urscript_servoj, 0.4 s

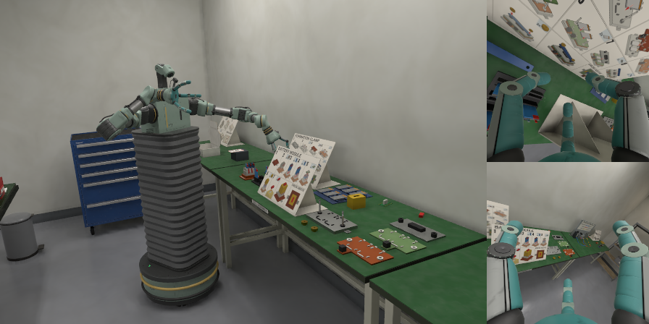R joints 72 66 -34 141 -154 78 -59, 504 -243 1388, 94 32 -7, 33 -94 3, 142, tips 0 -82 147, 71 41 147, -71 41 147. L joints 72 45 -77 83 74 -87 -74, 666 353 984, 48 20 -85, 66 56 50, 63, tips 0 40 146, 34 -19 147, -35 -20 147. Torso joints 457. Base. Camera 1825 -1608 1504, -58 78 -24, 81 59 -6
servoj([1.2645, 1.1520, -0.5996, 2.4538, -2.6926, 1.3659, -1.0309]) # right
rq_move(0) # right
set_thumb([0.000, -0.082, 0.147]) # right
set_index([0.071, 0.041, 0.147]) # right
set_middle([-0.071, 0.041, 0.147]) # right
servoj([1.2565, 0.7780, -1.3482, 1.4567, 1.3001, -1.5239, -1.2946]) # left
rq_move(141) # left
set_thumb([0.000, 0.040, 0.146]) # left
set_index([0.034, -0.019, 0.147]) # left
set_middle([-0.035, -0.020, 0.147]) # left
set_torso([0.457])
set_base([0.000, 0.000, 0.0000])

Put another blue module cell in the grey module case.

servoj([1.2635, 1.1525, -0.5991, 2.4536, -2.6920, 1.3647, -1.0307]) # right
servoj([1.2638, 0.7591, -1.3548, 1.4514, 1.3484, -1.5746, -1.2402]) # left
rq_move(140) # left
set_thumb([0.000, 0.040, 0.147]) # left
set_index([0.035, -0.020, 0.147]) # left
set_base([0.000, 0.000, -0.0002])
